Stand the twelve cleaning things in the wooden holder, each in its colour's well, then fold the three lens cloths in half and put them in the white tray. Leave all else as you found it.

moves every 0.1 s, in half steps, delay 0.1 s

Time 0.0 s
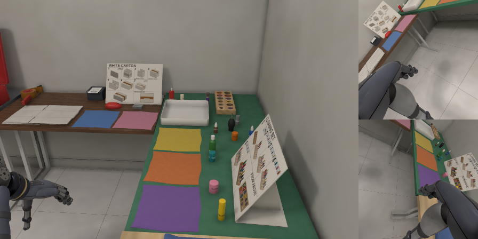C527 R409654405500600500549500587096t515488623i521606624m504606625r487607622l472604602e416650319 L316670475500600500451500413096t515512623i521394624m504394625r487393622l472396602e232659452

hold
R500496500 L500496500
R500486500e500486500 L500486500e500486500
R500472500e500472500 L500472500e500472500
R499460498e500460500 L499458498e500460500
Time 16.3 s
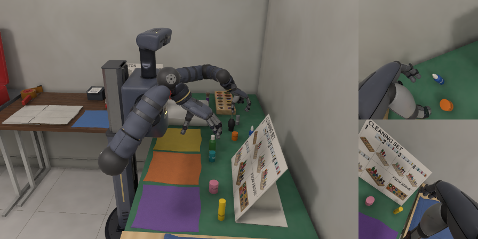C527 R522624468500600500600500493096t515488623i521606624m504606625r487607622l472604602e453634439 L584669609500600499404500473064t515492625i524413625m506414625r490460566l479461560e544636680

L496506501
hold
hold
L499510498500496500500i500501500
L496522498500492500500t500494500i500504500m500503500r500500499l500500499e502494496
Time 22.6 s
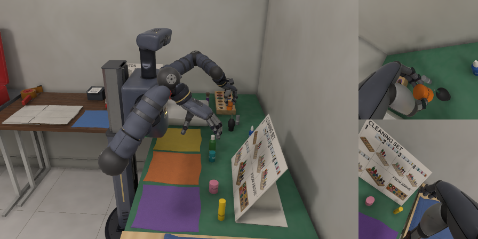C527 R522624468500600500600500493096t515488623i521606624m504606625r487607622l472604602e453634439 L574669637501600499419500442027t515475624i523433626m506433625r490458556l478458551e525621698

L485500589503494501500
L485500589502494499500
L483500590500494500500
L483500590500494500500
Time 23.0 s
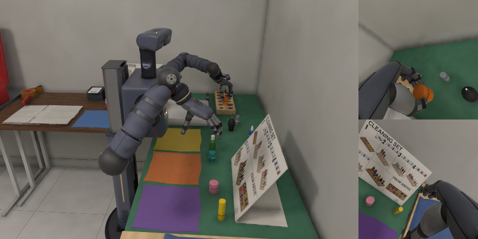C527 R522624468500600500600500493096t515488623i521606624m504606625r487607622l472604602e453634439 L571669656500600500421500438027t515475624i523433626m506433625r490458556l478458551e507626709

L483500590500492500500
L485500589500492500500
L485500589502494499500
L484500592502494499500
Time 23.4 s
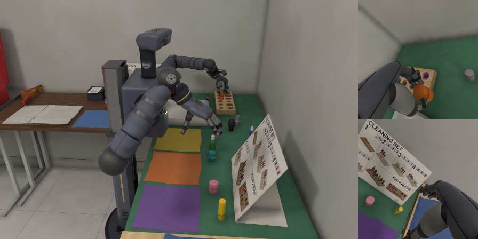C527 R522624468500600500600500493096t515488623i521606624m504606625r487607622l472604602e453634439 L567669676500600499425500434027t515475624i523433626m506433625r490458556l478458551e489631714

L483500590500494500500
L485500589500494500500
L486498587500494500500
L487498581500494500500e457516497
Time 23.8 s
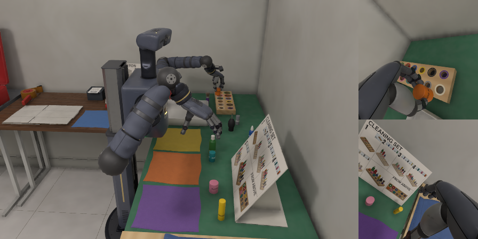C527 R522624468500600500600500493096t515488623i521606624m504606625r487607622l472604602e453634439 L563669696501600500427500431027t515475624i523433626m506433625r490458556l478458551e474635715

L487500571502494499500e465516497
L488500558502496499500e472512497
L491500544500496500500
L496500529
